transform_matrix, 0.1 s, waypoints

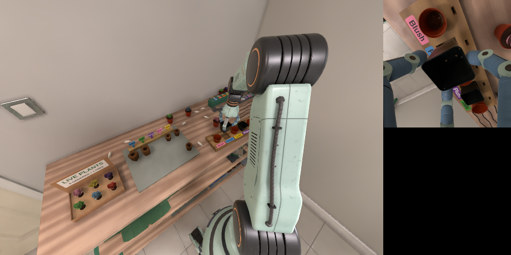R 377 -305 996, 0 1 -100, 49 -87 0, 59, tips 0 -38 146, 32 18 147, -32 18 146. Base. Head -33 46. Camera 39 166 1535, 58 -38 -72, -55 -84 0
matrix: 0.872 0.490 0.000 0.377 0.490 -0.872 0.005 -0.305 0.002 -0.005 -1.000 0.996; gripper: 0.059; thumb: 0.000 -0.038 0.146; index: 0.032 0.018 0.147; middle: -0.032 0.018 0.146
base: 0.000 0.000 0.000
head: -0.582 0.807

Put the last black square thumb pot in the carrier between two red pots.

matrix: 0.875 0.484 -0.001 0.369 0.484 -0.875 0.001 -0.322 -0.001 -0.001 -1.000 0.973; gripper: 0.044; thumb: 0.000 -0.034 0.146; index: 0.028 0.015 0.146; middle: -0.027 0.014 0.145
head: -0.568 0.807
